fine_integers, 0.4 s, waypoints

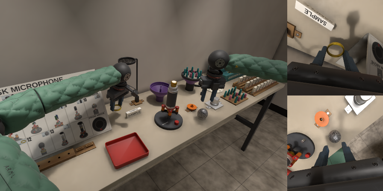R 676 -276 125, 0 0 -100, -25 -97 0, 38. L 818 167 68, 17 12 -98, -58 81 0, 48. Camera 104 273 587, 80 -28 -54, -31 -95 4
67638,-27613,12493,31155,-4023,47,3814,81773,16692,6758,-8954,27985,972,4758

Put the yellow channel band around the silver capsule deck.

67604,-27647,12529,31167,-4005,51,3814,77320,13487,14017,-12133,26925,1273,3791
